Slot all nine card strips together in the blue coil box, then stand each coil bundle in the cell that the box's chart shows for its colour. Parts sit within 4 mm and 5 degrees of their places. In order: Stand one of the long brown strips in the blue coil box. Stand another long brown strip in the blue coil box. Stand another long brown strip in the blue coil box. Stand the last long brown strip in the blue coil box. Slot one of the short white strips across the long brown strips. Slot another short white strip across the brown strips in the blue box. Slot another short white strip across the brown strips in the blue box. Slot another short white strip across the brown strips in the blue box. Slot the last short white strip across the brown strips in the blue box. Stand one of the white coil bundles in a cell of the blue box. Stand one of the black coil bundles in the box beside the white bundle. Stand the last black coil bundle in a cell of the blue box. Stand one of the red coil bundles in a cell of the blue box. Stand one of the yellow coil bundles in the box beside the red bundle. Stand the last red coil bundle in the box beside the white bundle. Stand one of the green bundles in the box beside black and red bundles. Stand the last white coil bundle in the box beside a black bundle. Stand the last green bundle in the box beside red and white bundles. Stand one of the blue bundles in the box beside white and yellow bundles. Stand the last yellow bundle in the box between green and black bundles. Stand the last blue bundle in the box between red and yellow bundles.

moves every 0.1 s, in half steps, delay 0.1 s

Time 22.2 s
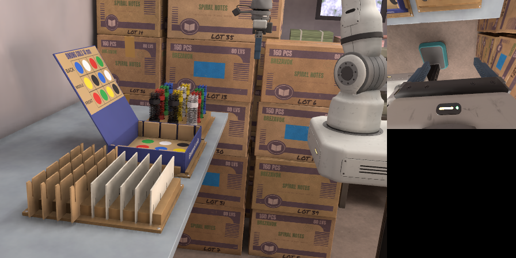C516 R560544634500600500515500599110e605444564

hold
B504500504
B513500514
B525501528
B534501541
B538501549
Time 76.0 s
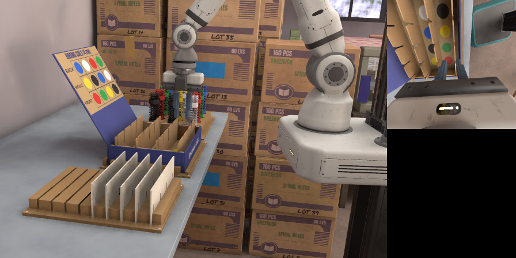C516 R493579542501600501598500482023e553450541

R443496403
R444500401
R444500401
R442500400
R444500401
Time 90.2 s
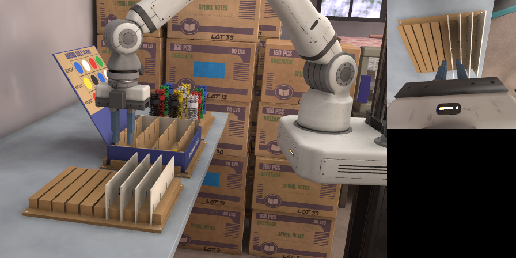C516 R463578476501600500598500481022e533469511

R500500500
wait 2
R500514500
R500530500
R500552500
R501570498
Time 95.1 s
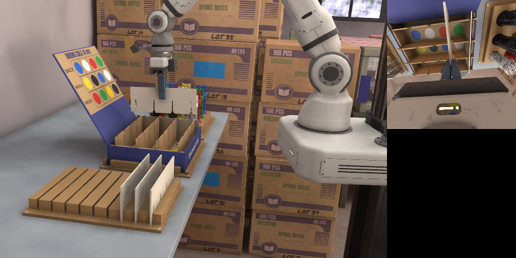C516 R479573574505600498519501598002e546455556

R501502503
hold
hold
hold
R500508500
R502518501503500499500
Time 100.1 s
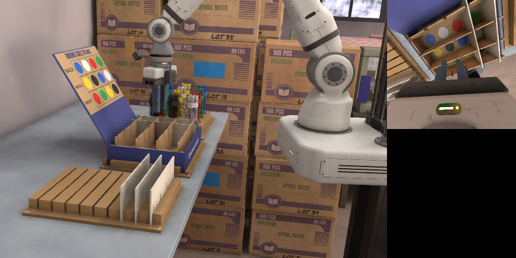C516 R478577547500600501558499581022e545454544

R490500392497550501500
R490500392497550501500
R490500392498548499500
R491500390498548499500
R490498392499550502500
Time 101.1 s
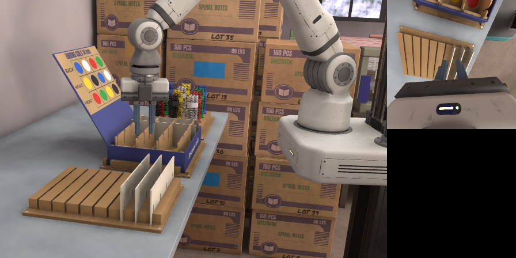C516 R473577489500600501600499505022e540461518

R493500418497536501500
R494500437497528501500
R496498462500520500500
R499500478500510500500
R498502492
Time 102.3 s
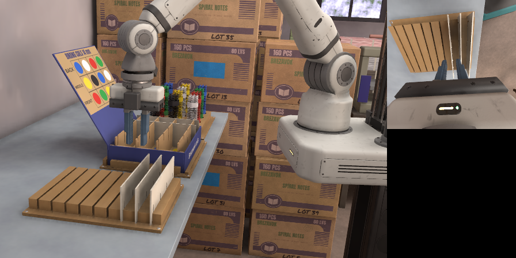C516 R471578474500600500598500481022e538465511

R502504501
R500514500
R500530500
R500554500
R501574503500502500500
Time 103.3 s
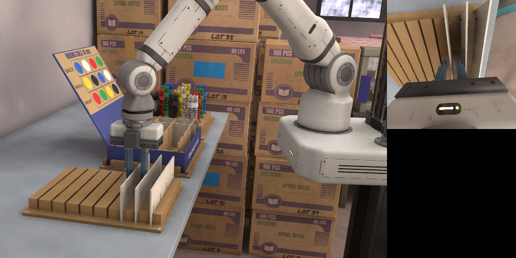C516 R471601475500600500598500481022e529476506

hold
hold
R502500501500500500478
hold
R500500500
hold
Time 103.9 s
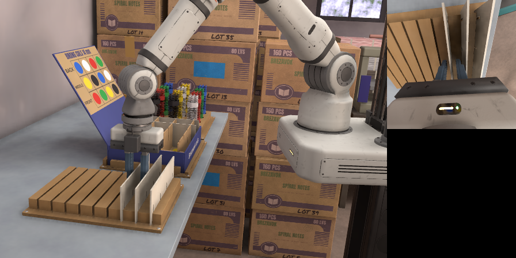C516 R472602475500600500598500481013e529476506

hold
hold
hold
hold
R500488500
R502474501
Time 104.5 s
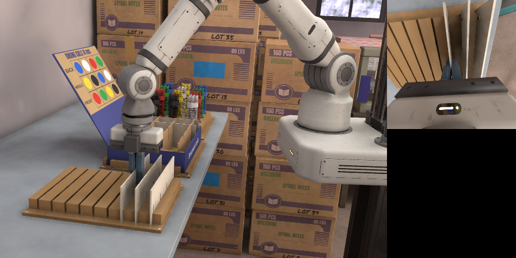C516 R471601475500600500598500481002e529476506

R502450501
R502430504
R501412513500498500500
R503410525500492500500
R504422543500482500500
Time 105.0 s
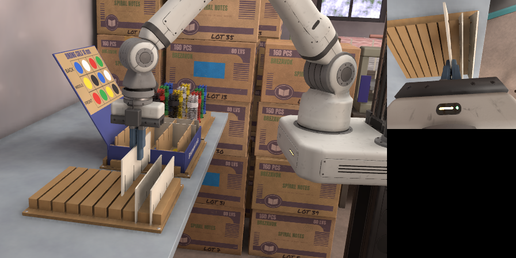C516 R472582477500600500599500483002e537466512

R503440559498470499500
R504462576499456497500
R505478590499446497500
R507490601501442498500
R509496607500440500500
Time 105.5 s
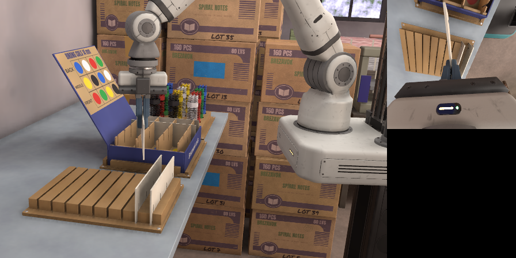C516 R473573498502600499597499523002e543458524

R509500610498440499500
R506500610498440499500
R506500610501440498500
R508500611501440498500
R509500610499440497500
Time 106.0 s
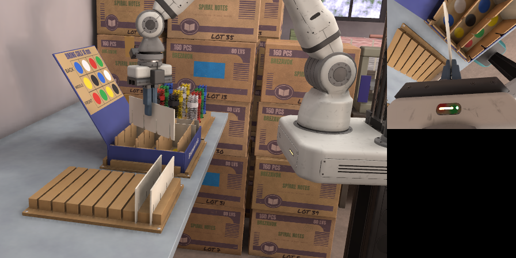C516 R475573527503600498571499571002e545455537

R509500610499442497500
R507500606500444500500
R505500598500446500500
R506500581500456500500
R504500561501466498500
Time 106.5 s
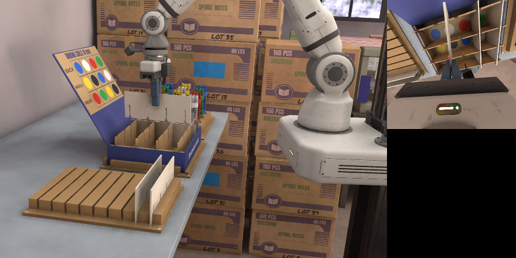C516 R477573553505600498530500595002e545454548

R502500539501478498500
R501500522500488500500
hold
R502502501
hold
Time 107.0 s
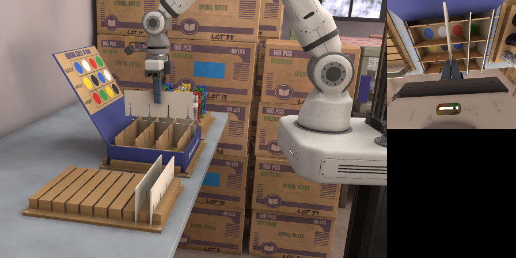C516 R477573559505600499519500598002e545455550

hold
hold
R501508503500498500500
R501518503
R501528503
R502532501
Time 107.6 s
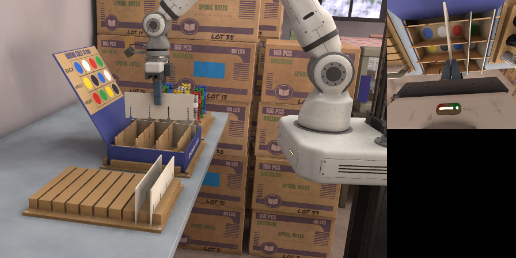C516 R477576559505600499518500598002e543456550

R500536500
R500538500
R500534500
R502528501
R499522502
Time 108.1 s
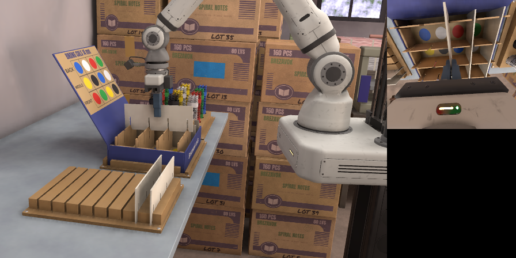C516 R477585560505600499518500598002e538459551

R497522501
R500524500502500501500
R502528501501500506500
R503534499501500506500
R503540499501500506500
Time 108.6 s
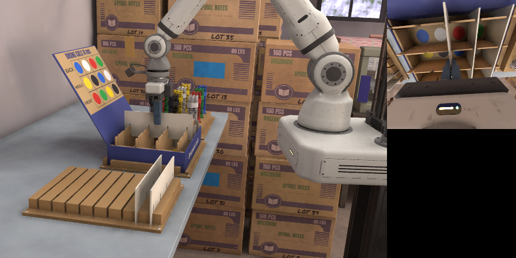C516 R477591560502600500518500598002e535462552

R502544501
R502542501501500503500
R502536501
R500528500
R500516500
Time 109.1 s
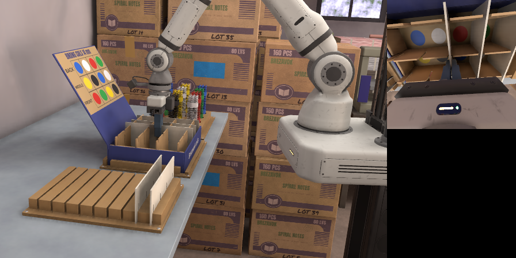C516 R477601559500600500518500598002e531466552

hold
hold
R500500500
hold
hold
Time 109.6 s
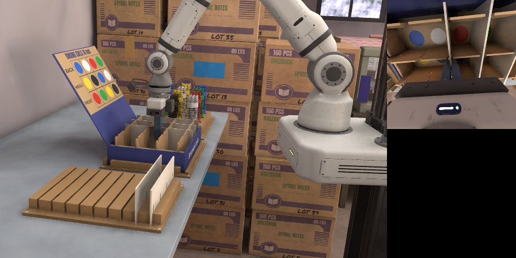C516 R477601559500600500518500598002e531466552

hold
R500500500500500500510
hold
hold
hold
R500498500
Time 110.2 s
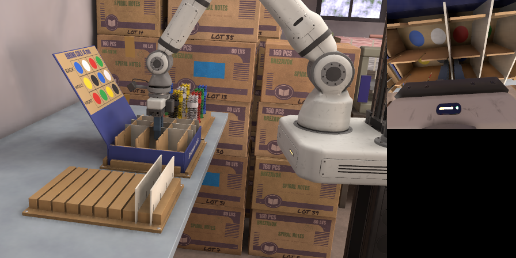C516 R477601559500600500518500598012e531466552

R500492500
R502476501
R501450498
R503428492500502500510
R502418482500506500500
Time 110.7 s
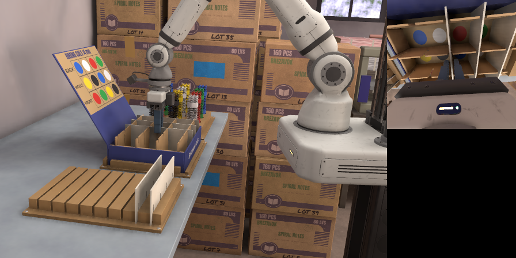C516 R477592559500600500519500598012e536461551

R502424466500514500500
R502442444500528500500
R502460426500540500500
R501478411498550499500
R502490400498556499500
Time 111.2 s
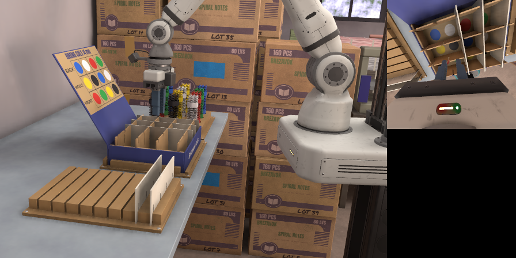C516 R478578543500600500546500589022e545454543

R501498392500558500500
R501500390500558500500
R502500391497558501500
R501498392497558501500
R501498392497558501500
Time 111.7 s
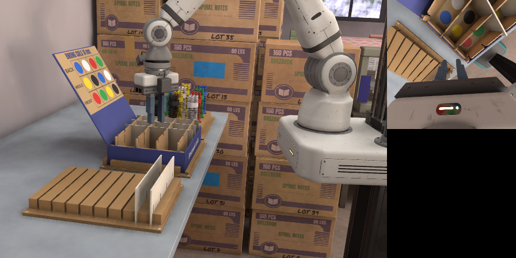C516 R478577515500600500584500554022e545455530

R502500391500558500500
R502500391500558500500
R501500392497556501500
R503500398497554501500
R502500409498550499500
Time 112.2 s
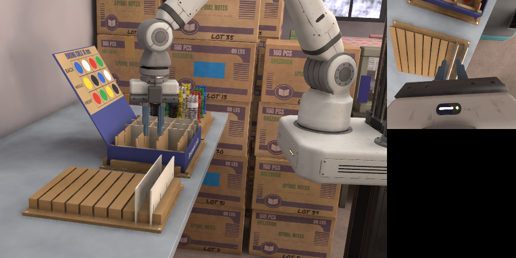C516 R479577486500600500600500505022e544459517

R502500426500540500500
R499498445499528502500
R500498467499518502500
R501500484498510499500
hold
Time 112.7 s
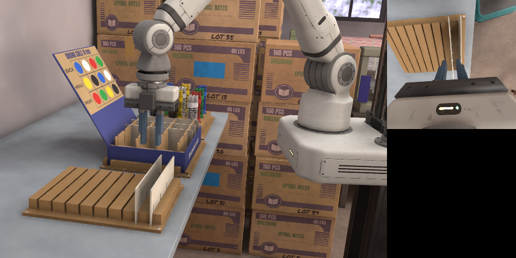C516 R479577473500600500598500481022e543462511

R500502500
R500502500
hold
hold
hold
R502514501
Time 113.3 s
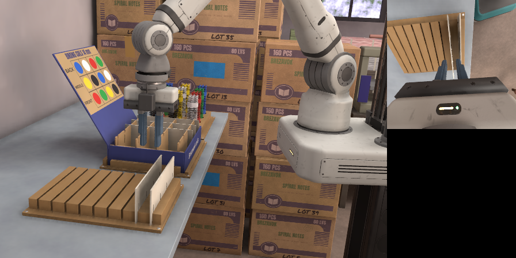C516 R479578473500600500598499481022e543462511

R500530500
R500554500
R498570499
R500578500
R500572500
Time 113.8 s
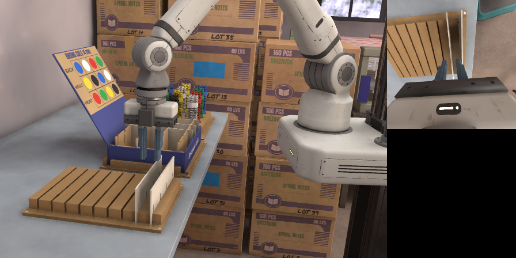C516 R479590473501600500598499481022e536468507

R500556500
R500538500
R500520500
hold
hold
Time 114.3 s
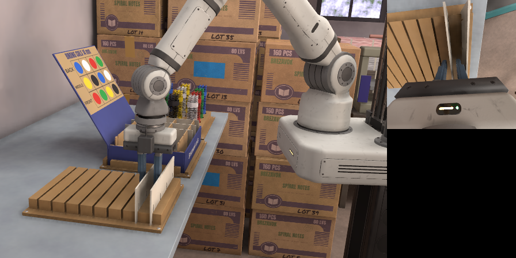C516 R479602473501600500598499481022e532473505

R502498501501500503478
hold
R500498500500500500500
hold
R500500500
